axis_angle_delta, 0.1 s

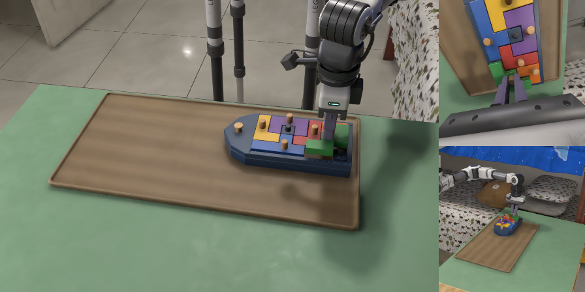R 690 248 82, 1 0 -100, -100 -4 -1, 11. Camera 1328 254 654, -67 -24 -70, -28 96 -6

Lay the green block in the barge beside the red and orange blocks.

position: 0.0 0.0 -0.4; gripper: 0.7
